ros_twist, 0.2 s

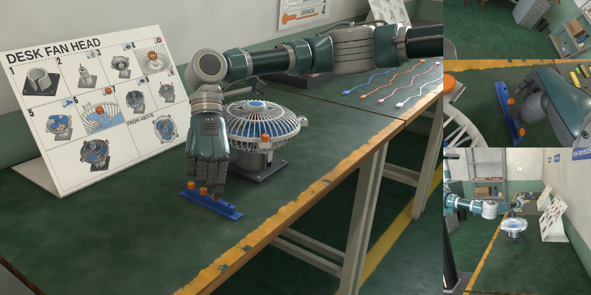R 470 201 46, 1 0 -100, -72 69 0, 15, tips 15 26 125, 15 69 125, 6 43 74, -10 40 66, -21 39 60. Base. Camera -6 750 478, 58 -69 -43, -76 -65 2

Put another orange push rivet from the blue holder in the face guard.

twist: {linear: {x: -0.001, y: -0.002, z: -0.048}, angular: {x: 0.00, y: 0.00, z: 0.00}}
gripper: {position: 0.015}
thumb: {thumb_x: 0.000, thumb_y: 0.000, thumb_z: 0.000}
index: {index_x: 0.000, index_y: 0.000, index_z: 0.000}
middle: {middle_x: 0.000, middle_y: 0.000, middle_z: 0.000}
ring: {ring_x: 0.000, ring_y: 0.000, ring_z: 0.000}
little: {little_x: 0.000, little_y: 0.000, little_z: 0.000}
cmd_vel: {linear: {x: 0.000, y: 0.000}, angular: {z: 0.00}}
